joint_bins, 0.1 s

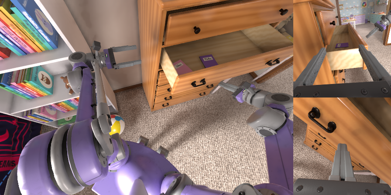R joints 19 2 111 55 66 65, 492 -174 317, 55 57 -60, 83 -33 45, 0. L joints 50 -10 114 92 96 82, 349 260 450, 70 -71 -7, -72 -70 -4, 80. Torso joints 284. Camera 13 29 832, 39 20 -90, 47 -89 0

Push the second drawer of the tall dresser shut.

124 134 126 118 127 122 0 128 128 128 128 128 128 255 128
